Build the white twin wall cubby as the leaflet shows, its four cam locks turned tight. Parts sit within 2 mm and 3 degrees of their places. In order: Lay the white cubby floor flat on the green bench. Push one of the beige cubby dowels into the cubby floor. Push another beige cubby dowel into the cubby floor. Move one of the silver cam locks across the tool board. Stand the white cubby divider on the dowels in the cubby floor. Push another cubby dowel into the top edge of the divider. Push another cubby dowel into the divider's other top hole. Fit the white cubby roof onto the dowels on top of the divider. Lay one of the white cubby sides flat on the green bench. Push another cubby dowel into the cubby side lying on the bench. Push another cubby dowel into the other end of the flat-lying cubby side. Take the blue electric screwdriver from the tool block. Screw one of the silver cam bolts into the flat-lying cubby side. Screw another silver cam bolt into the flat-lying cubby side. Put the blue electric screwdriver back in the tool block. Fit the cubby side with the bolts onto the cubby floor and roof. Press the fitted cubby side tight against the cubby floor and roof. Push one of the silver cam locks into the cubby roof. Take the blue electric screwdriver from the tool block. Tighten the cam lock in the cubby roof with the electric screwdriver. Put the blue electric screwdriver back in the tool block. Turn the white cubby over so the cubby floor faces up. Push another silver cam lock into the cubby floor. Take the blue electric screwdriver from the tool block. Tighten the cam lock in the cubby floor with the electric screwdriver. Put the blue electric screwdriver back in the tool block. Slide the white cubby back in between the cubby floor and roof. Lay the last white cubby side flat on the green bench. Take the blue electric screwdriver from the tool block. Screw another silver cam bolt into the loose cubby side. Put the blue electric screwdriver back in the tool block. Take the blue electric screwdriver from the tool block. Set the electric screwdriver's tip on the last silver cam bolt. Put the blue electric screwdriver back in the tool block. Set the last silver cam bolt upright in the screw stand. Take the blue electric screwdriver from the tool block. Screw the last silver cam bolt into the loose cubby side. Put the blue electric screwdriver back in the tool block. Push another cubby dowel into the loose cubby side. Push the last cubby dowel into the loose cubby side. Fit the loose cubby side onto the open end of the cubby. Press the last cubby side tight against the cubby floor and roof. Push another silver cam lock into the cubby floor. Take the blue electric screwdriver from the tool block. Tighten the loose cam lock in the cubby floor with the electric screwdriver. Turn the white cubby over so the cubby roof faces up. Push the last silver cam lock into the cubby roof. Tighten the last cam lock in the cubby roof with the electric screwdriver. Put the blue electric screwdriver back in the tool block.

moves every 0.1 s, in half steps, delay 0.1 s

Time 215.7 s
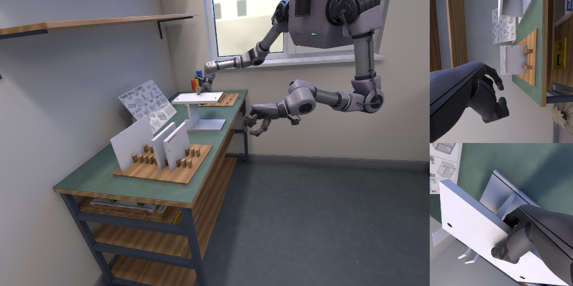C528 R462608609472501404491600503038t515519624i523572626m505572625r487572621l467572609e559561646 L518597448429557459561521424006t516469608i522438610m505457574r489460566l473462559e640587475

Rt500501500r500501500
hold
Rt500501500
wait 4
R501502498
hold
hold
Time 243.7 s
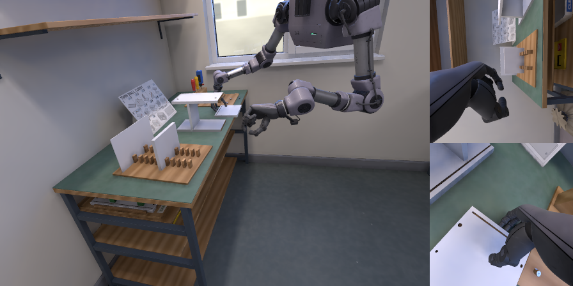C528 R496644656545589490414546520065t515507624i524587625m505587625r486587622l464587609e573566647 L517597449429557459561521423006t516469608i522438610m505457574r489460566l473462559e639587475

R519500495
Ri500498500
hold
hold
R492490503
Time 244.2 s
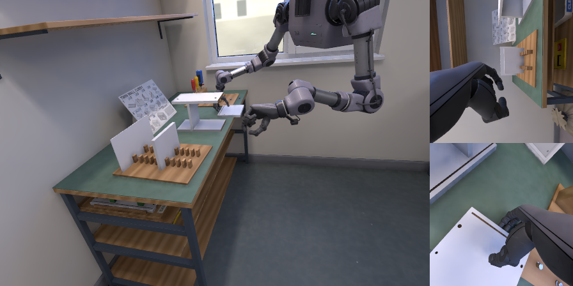C528 R498644656545589490414547519065t515507624i524586625m505587625r486587622l464587609e575566649 L517597449429557459561521423006t516469608i522438610m505457574r489460566l473462559e639587475

R485478505i500501500
R486456503i500501500
R495440502
R499438502
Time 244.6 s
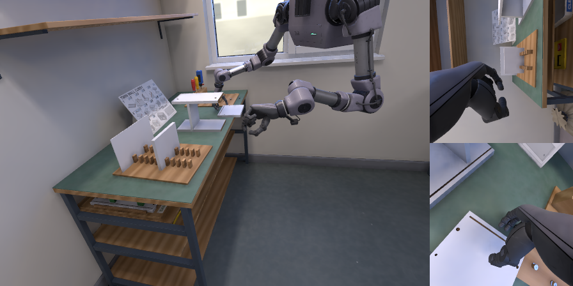C528 R496638656545589490414546519065t515507624i524587625m505587625r486587622l464587609e575561654 L517597449429557459561521423006t516469608i522438610m505457574r489460566l473462559e639587475

R499446502
R498462499
R500478500
R501490498
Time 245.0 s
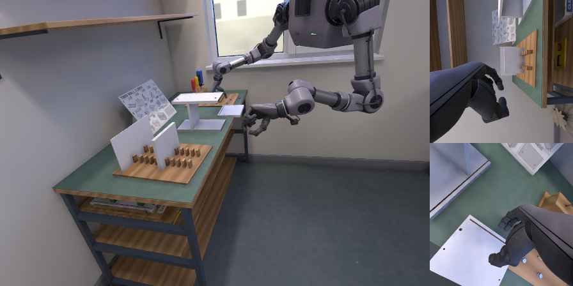C528 R496628656545589490414546519065t515507624i524587625m505587625r486587622l464587609e575554660 L517597449429557459561521423006t516469608i522438610m505457574r489460566l473462559e639587475

hold
hold
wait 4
Rt500498501i500503501m500495499r500499500
Rt500492501i501509501m500479491r501484496l502493501
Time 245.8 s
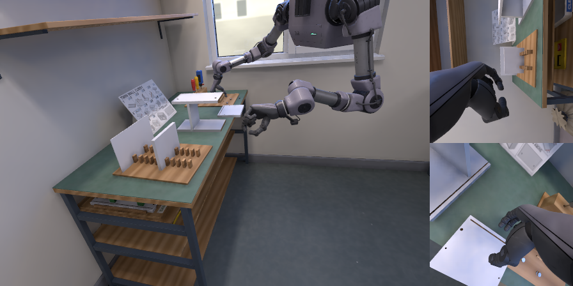C528 R496627656545588490414547519065t515507624i524587626m505586625r486587622l464587609e575553660 L517597449429557459561521423006t516469608i522438610m505457574r489460566l473462559e639587475

Rt500486500i501514500m500460469r503461478l506469496
Rt500484498i501514498m500464460r503457459l510451475
Rm500479461r502470454l508460454
Rr500489468l503482459
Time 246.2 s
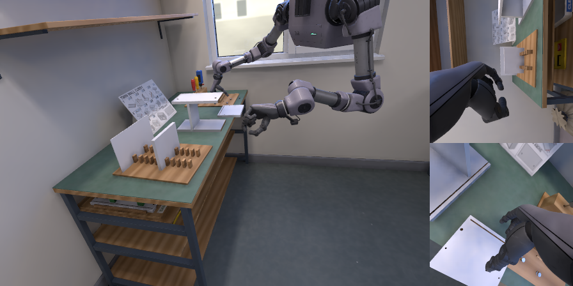C528 R496627656545588490414547519069t515490623i526603625m505545585r489541583l473538586e575553660 L517597449429557459561521423006t516469608i522438610m505457574r489460566l473462559e639587475

Rr500498486l500500476
Ri500501500m500500497r500500494l500500492
Rm500500498r500501496l500500495
hold
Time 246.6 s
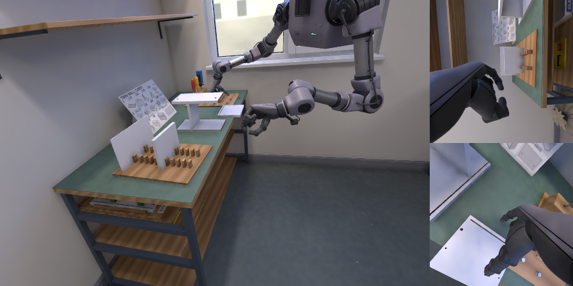C528 R496627656545588490414547519071t515488623i526605624m505544575r489540568l473537561e575553660 L517597449429557459561521423006t516469608i522438610m505457574r489460566l473462559e639587475

hold
hold
R477472493505510509500t500508501i499493501
R452444485509520519500t500511501i499490501
R440430482512524524500t500513501i499488501
